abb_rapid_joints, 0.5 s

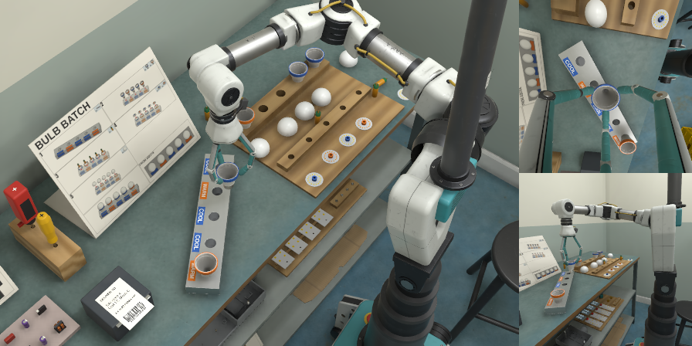R joints 105 14 -93 85 -80 91 98, 507 80 141, -1 0 -100, -89 45 1, 50, tips 0 -31 199, 28 16 199, -27 16 199. Torso joints 293. Base. Camera -160 900 1488, 35 -50 -79, -82 -57 0
MoveAbsJ [104.5,14.0,-92.5,85.1,-80.4,90.9,97.9], vmax, fine, tool0;
g_MoveTo 50.0;
Set_thumb [0.0,-31.1,198.9];
Set_index [27.8,16.4,199.2];
Set_middle [-26.5,15.8,199.1];
Set_torso [292.9];
Set_base [0.0,0.0,0.0];

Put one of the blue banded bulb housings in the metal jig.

MoveAbsJ [104.8,-2.3,-93.7,76.2,-79.4,88.4,115.5], vmax, fine, tool0;
g_MoveTo 35.1;
Set_thumb [0.0,-15.0,195.6];
Set_index [6.4,3.2,192.7];
Set_middle [-5.5,3.5,192.6];
